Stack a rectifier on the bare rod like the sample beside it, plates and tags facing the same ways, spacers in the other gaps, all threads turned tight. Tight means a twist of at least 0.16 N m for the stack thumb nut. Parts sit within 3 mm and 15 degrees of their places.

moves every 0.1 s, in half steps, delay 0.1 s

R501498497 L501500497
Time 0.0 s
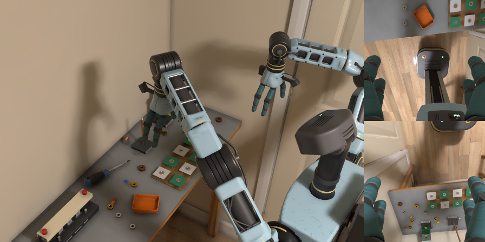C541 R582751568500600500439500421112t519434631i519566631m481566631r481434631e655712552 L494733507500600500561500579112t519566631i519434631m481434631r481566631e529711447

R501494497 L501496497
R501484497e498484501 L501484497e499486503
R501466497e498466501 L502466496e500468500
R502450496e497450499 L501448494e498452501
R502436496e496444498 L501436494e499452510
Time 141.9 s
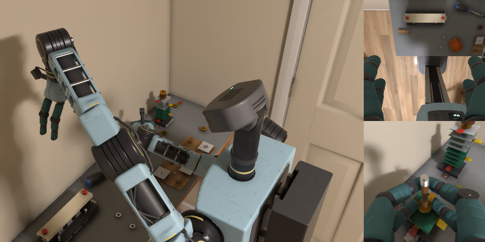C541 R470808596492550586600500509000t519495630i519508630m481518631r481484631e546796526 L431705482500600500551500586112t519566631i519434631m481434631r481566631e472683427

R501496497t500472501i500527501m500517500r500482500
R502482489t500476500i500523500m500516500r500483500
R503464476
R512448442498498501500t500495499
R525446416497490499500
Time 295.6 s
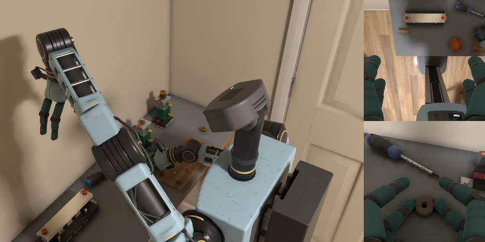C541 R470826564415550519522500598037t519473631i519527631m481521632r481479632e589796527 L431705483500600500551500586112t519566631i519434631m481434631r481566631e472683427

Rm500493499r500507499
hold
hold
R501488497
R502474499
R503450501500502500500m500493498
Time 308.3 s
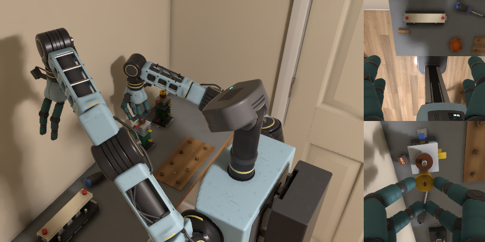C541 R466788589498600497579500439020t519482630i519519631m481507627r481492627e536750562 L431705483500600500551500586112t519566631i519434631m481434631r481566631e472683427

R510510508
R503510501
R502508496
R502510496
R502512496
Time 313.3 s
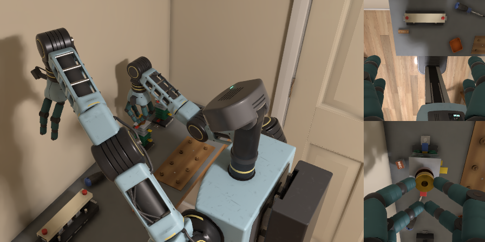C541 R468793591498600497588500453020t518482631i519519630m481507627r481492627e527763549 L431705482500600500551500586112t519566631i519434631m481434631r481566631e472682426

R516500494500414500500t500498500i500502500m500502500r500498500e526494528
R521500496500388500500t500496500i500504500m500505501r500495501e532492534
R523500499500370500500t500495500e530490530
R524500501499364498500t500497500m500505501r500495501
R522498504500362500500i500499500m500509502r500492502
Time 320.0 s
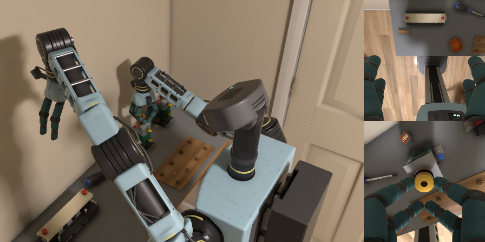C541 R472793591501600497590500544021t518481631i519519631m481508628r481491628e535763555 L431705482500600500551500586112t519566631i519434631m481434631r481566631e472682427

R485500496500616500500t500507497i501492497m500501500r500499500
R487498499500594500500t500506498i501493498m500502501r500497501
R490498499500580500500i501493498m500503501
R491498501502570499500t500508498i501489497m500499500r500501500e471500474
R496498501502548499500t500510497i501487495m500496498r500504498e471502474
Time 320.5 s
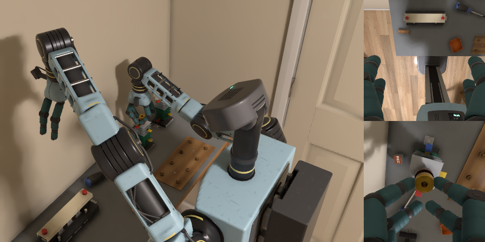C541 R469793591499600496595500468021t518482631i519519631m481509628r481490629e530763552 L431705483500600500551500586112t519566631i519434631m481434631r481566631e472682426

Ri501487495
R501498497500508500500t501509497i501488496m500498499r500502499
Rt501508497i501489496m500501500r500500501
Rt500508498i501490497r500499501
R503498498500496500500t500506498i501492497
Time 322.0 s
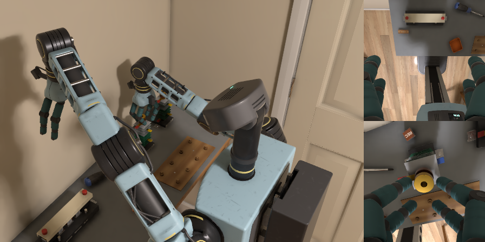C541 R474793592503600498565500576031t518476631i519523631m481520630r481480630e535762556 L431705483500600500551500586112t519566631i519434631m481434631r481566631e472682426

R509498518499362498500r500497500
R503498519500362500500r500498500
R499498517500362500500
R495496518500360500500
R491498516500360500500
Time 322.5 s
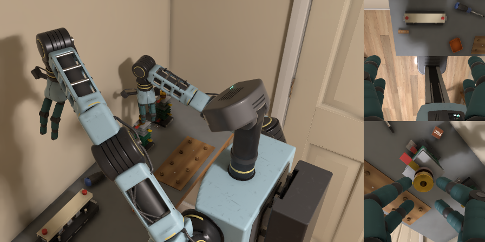C541 R475793597503600501468500595031t518476631i519523631m481523631r481477631e538758560 L431705483500600500551500586112t519566631i519434631m481434631r481566631e472682426

R487498513500360500500m500501500
R484498508500362500500
R482496505500362500500
R481498501500362500500
R481498496500362500500
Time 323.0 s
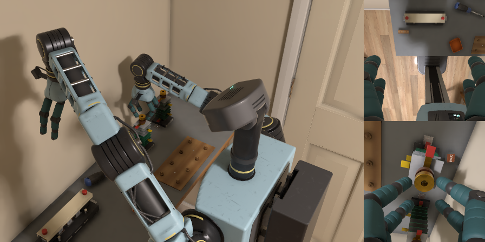C541 R471793600501600503402500520031t518476631i519523631m481523631r481477631e537754561 L431705483500600500551500586112t519566631i519434631m481434631r481566631e472682426

R480498492500360500500
R483498489500360500500
R484498484500360500500
R488496482501362502500e495488503
R491496479501362502500e499488506
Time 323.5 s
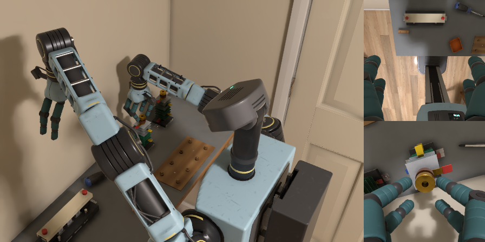C541 R467793598498600502433500425031t518476631i519523631m481524631r481477631e535751560 L431705483500600500551500586112t519566631i519434631m481434631r481566631e472682426

R494498477500362500500
R501498476500362500500
R503498476500362500500
R509498477500364500500
R510498479500370500500
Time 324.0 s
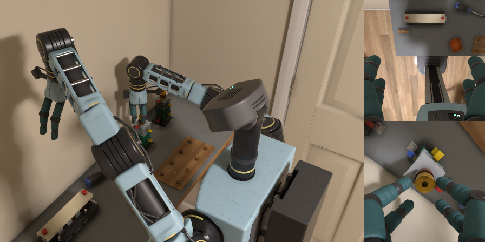C541 R466793594497600499530500405031t518476631i519523631m481524631r481477631e537750562 L431705483500600500551500586112t519566631i519434631m481434631r481566631e472682427

R512498482500388500500
R510498486500412500500
R509498492500446500500
R504498495500474500500
R502498496
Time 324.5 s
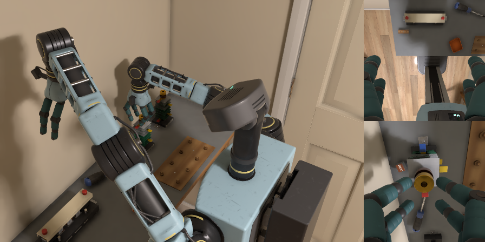C541 R468793591498600497584500446031t518476631i519523631m481524631r481477631e539750563 L431705483500600500551500586112t519566631i519434631m481434631r481566631e472682427

hold
hold
R499498498500524500500t500505500i500496500m500496500r500505500
R496498501500548500500
R493498504500568500500t500505500i500496500m500496500
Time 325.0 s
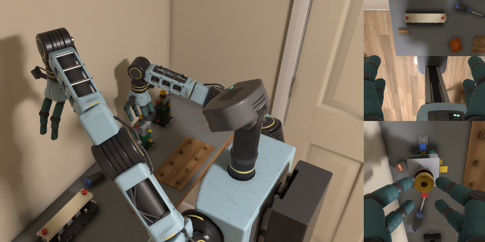C541 R468793591498600497581500442026t518479631i519521631m481522631r481479631e539750563 L431705483500600500551500586112t519566631i519434631m481434631r481566631e472682427

R494498506500576500500t501500500i500496500m500496500r500503500
R494498509500594500500t500503499i500496499m500497499r500503499
R494500513500614500500t500506497i500491497m500493497r500508497
R496500515500628500500t500509497i500487495m500489496r500511496e486494493
R499498517500636500500m500491497
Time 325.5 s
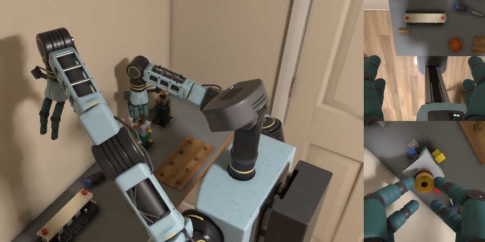C541 R466793594497600498526499403021t519482630i519519631m481515629r481486629e537750562 L431705483500600500551500586112t519566631i519434631m481434631r481566631e472682427

R505498518502636499500t500508498r500506498
R509498518502638499500
R513498516502638499500
R516498513501638502500
R518498509501636502500
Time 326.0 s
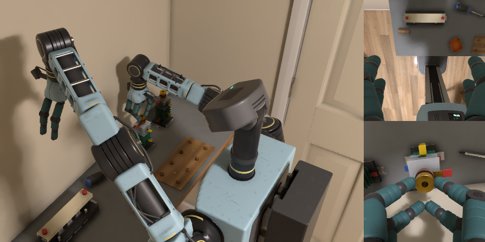C541 R467793598498600502431500428020t519482630i519519631m481508627r481493627e535750561 L431705483500600500551500586112t519566631i519434631m481434631r481566631e472682426

R521498506500636500500
R521498503500636500500
R522498497500638500500
R522498493500638500500
R522498490500638500500e504514499
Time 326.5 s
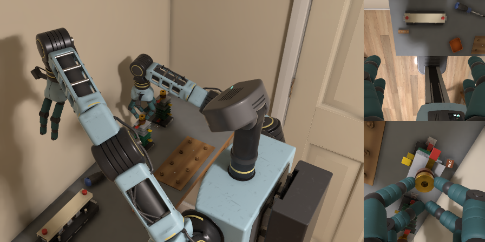C541 R472793599500600503402500522021t519482631i519519630m481508627r481493627e537753561 L431705482500600500551500586112t519566631i519434631m481434631r481566631e472682426

R520498487500638500500e504512499
R518498483500638500500
R513498479500638500500
R510498479500636500500
R506498477500636500500
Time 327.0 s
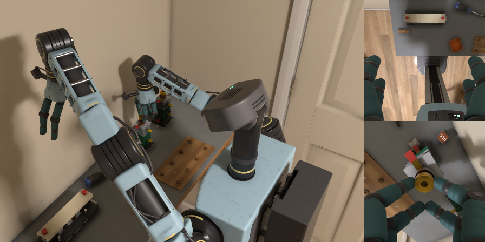C541 R475793596503600501468500595020t519482631i519519630m481508627r481493627e539757560 L431705482500600500551500586112t519566631i519434631m481434631r481566631e472682426

R502498477500638500500
R497498478500638500500
R493498478500638500500
R489498481500638500500
R487498484500638500500e476506482
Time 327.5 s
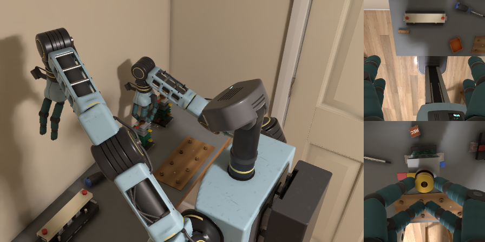C541 R474793592502600498565500576020t519482631i519518630m481508627r481493627e536762557 L431705483500600500551500586112t519566631i519434631m481434631r481566631e472682426

R484498487500636500500e476502482
R482498491500632500500
R485498496500614500500
R488498496500596500500
R489498498500580500500
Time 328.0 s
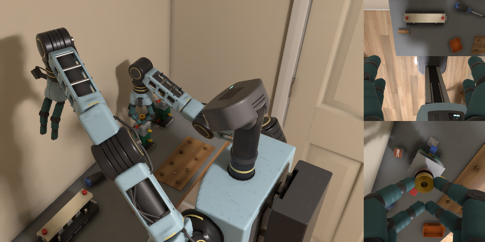C541 R470793591499600496600500491020t519482631i519518630m481508627r481493627e532763553 L431705483500600500551500586112t519566631i519434631m481434631r481566631e472682426

R490498499500570500500e472500476
R494498499502548499500e473502475
R498498497502526499500
hold
R502498496
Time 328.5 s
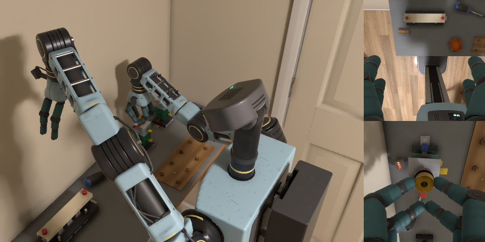C541 R468794591498600497588500453020t519482631i519518630m481508627r481493627e527764549 L431705483500600500551500586112t519566631i519434631m481434631r481566631e472682427

hold
R502498496500494500500t500506498i500491497
R506498494500476500500t500502499i500497499
R508498494500452500500t500499500i500501500m500501500r500499500e512496514
R516498494500418500500t500497500i500503500m500503500r500497500e524494525
R519498497500390500500t500496500i500504500m500505500r500495500e530492530
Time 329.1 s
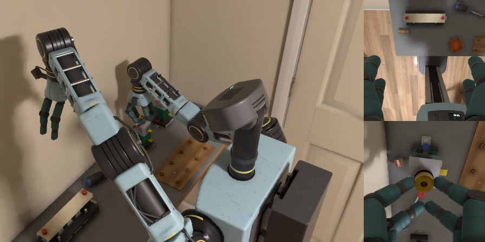C541 R469794591499600497593500464023t519481631i519519630m481509627r481493627e528764549 L431705483500600500551500586112t519566631i519434631m481434631r481566631e472683426

R523498499500372500500e532490529
R523498502500364500500t500499500i500501500m500507502r500492502
R521498506498362501500m500508503r500491503
R518498509498362501500t500499500m500508503r500491503
R516498513500362500500t500499500i500501500m500506502r500493502
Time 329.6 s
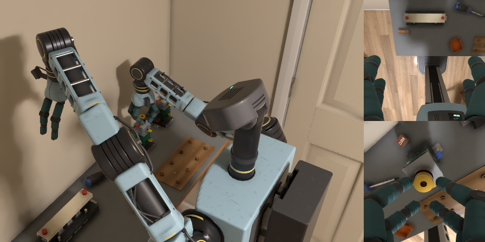C541 R473794591502600497586500552029t519477631i519523630m481516629r481485628e534763555 L431705483500600500551500586112t519566631i519434631m481434631r481566631e472682426

R513498516500362500500m500504501
R509498518500360500500m500503501r500497501
R503498519500360500500r500498501
R501498519500360500500
R495498518500362500500
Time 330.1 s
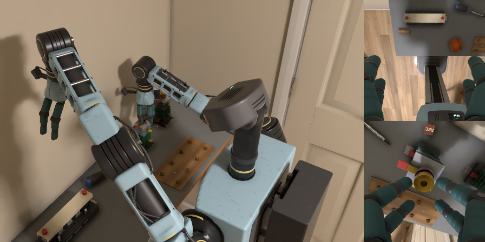C541 R475794595503600500498500600031t519476631i519524631m481523631r481478631e538760559 L431705483500600500551500586112t519566631i519434631m481434631r481566631e472682426

R491496516500362500500
R487498513500362500500
R485498510500362500500
R482498505500360500500
R481496501501360502500
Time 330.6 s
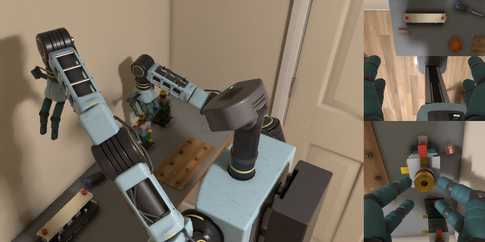C541 R473794599502600503413500550031t519476631i519524631m481523631r481477631e537755560 L431705483500600500551500586112t519566631i519434631m481434631r481566631e472682426

R481496496501360502500
R480498492500362500500
R481498489500362500500
R483498485500362500500
R488498482500362500500e498486501
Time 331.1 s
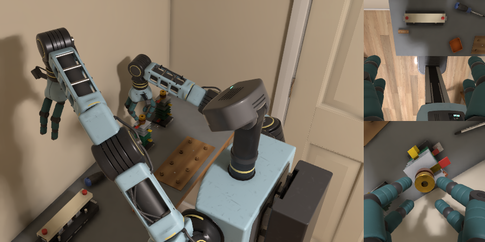C541 R468794599498600503413500450031t519476631i519524631m481523631r481477631e535752560 L431705483500600500551500586112t519566631i519434631m481434631r481566631e472682426

R493498478500362500500
R496496476500360500500
R501498476500360500500
R502498474501362502500
R507498478500366500500
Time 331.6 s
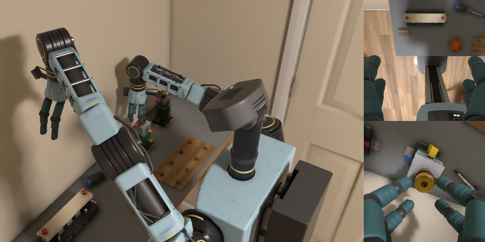C541 R466793595497600500500500400031t519476631i519524631m481523631r481477631e536750561 L431705483500600500551500586112t519566631i519434631m481434631r481566631e472682426

R510498479500372500500
R512498482500388500500
R513498487500410500500
R509498492500444500500
hold
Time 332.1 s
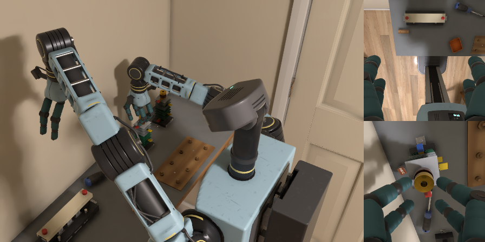C541 R468793591498600498578500438031t519476631i519524631m481523631r481477631e539750563 L431705483500600500551500586112t519566631i519434631m481434631r481566631e472682426

hold
hold
R501498497500500500500
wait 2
R499498498500524500500t500504500i500496500m500495500r500505500
R496498501500548500500
